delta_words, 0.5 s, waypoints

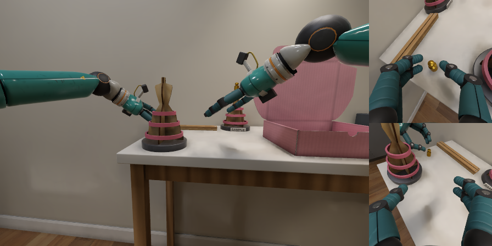R 101 20 425, -58 53 62, 66 -14 73, 89, tips 0 -54 146, 12 52 147, -12 53 146. L -100 74 590, 69 54 49, 36 33 -87, 31, tips 0 26 145, 12 -22 147, -12 -23 146. Base. Head 8 8. Camera 131, 0 14 99, 100 0 0

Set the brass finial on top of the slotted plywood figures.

R right 0 open 1t500500500i500500500m500500500 L right 14 down 25 away 12 open 1t500499500i500498500m500499500 B500500500 E500500
